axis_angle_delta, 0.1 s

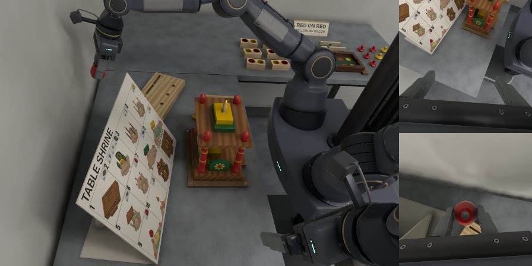R 734 -165 1028, 33 9 -94, 27 -96 1, 41. L 314 402 1145, 17 -50 -85, -95 -32 0, 110. Base. Camera 532 621 1587, -11 -69 -72, -99 6 10

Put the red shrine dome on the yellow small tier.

right position: -1.8 0.7 4.0; gripper: 3.1
left position: 0.0 0.0 0.0
base: 0.0 0.0 0.0
